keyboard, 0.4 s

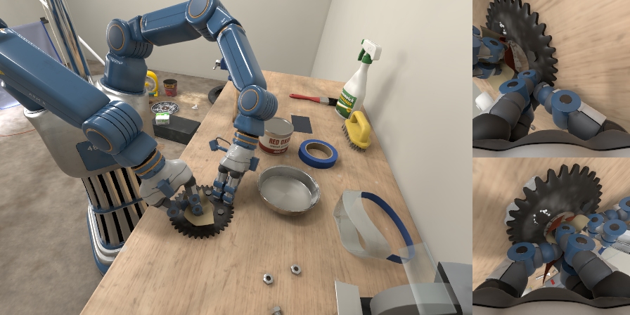R -74 414 316, 54 83 -9, 77 -45 45, 0, tips 0 2 104, 19 10 120, -18 10 120. L 12 431 380, -25 85 -46, 42 53 74, 0, tips 0 -11 106, 13 -24 124, -15 -23 124. Camera 447, 5 65 76, 100 -7 0

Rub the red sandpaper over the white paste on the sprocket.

R> a8 r2 w10 i8 e21 j1 L> index -1 -1 0
